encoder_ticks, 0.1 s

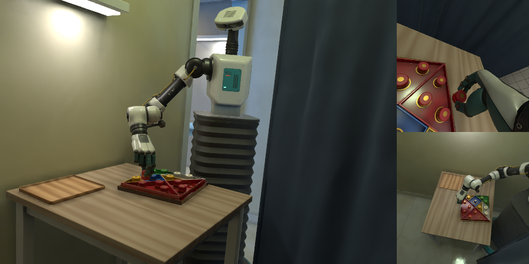R joints -2 41 108 50 -65 -14, 432 -362 895, 0 0 -100, 91 42 0, 25, tips 15 26 125, 24 65 126, 7 66 125, -10 42 56, -22 41 51. Torso joints 426. Base. Camera 1508 -287 1206, -99 10 -14, 9 99 9
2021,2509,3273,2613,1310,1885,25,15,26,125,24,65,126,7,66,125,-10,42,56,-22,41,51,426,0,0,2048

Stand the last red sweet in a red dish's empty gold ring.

1997,2465,3344,2615,1261,1833,10,16,38,122,23,57,124,6,62,124,-11,42,57,-21,41,51,426,0,0,2048
